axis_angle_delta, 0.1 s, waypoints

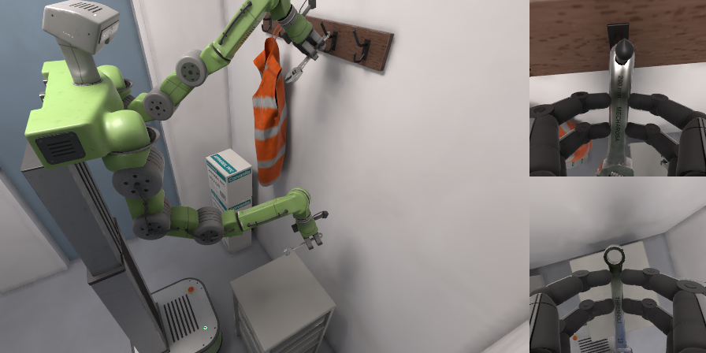R 597 -346 982, 33 -9 -94, -24 -97 1, 7, tips 18 -13 130, 18 10 130, -18 12 130, -18 -12 130. L 712 -82 1615, 75 -2 -66, -8 -99 -7, 16, tips 18 17 130, 18 -14 129, -18 -15 129, -18 16 130. Camera 83 -819 1824, 41 67 -62, 87 -50 2

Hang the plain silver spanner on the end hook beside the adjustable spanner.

right position: -0.5 -0.9 4.0; rotation: 0.47 0.87 -0.15 0.1; gripper: 0.0; thumb: 0.0 0.2 -0.2; index: 0.0 -0.5 -0.2; middle: 0.0 -0.7 -0.4; ring: 0.0 0.8 -0.4
left position: -0.1 0.0 0.0; rotation: 0.37 0.92 -0.16 0.2; gripper: 1.4; thumb: 0.0 0.1 0.0; index: 0.0 0.0 0.1; middle: 0.0 0.0 0.1; ring: 0.0 0.0 0.1
